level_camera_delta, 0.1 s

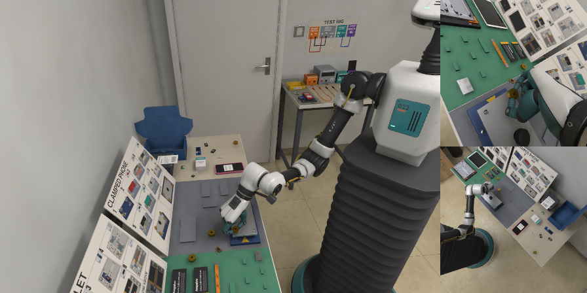R 17 787 658, 0 100 0, -81 0 -59, 12, tips 18 28 107, 18 64 108, 6 45 62, -10 43 56, -22 42 51. Base. Camera 839, -2 54 84, 100 4 0

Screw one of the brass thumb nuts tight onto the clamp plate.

R502500500500513500497t500501499i500498499m500500500r500500500l500500500 B500500500
